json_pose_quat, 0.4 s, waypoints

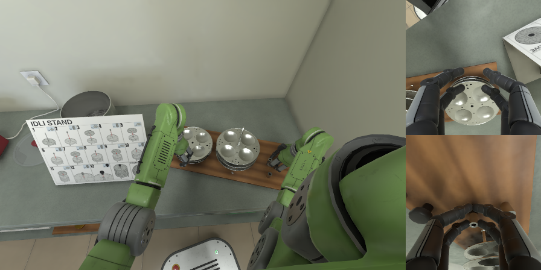R 363 -451 32, 24 17 -96, -58 81 0, 0, tips 18 -8 144, 18 6 143, -18 14 146, -18 -14 146. L 478 -47 114, -2 3 -100, 69 72 0, 33, tips 18 25 146, 18 -25 146, -18 -24 146, -18 24 147. Base. Camera 101 -25 804, 54 -18 -82, -32 -95 0
{"right": {"position": [0.363, -0.451, 0.032], "rotation": [0.141, -0.304, 0.941, 0.043], "gripper": 0.000, "thumb": [0.018, -0.008, 0.144], "index": [0.018, 0.006, 0.143], "middle": [-0.018, 0.014, 0.146], "ring": [-0.018, -0.014, 0.146]}, "left": {"position": [0.478, -0.047, 0.114], "rotation": [0.014, -0.372, -0.928, -0.008], "gripper": 0.033, "thumb": [0.018, 0.025, 0.146], "index": [0.018, -0.025, 0.146], "middle": [-0.018, -0.024, 0.146], "ring": [-0.018, 0.024, 0.147]}, "base": [0.000, 0.000, 0.000]}

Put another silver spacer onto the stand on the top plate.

{"right": {"position": [0.371, -0.437, 0.096], "rotation": [0.144, -0.286, 0.946, 0.043], "gripper": 0.011, "thumb": [0.018, -0.014, 0.147], "index": [0.018, 0.014, 0.147], "middle": [-0.018, 0.013, 0.148], "ring": [-0.018, -0.014, 0.148]}, "left": {"middle": [-0.018, -0.024, 0.147]}}
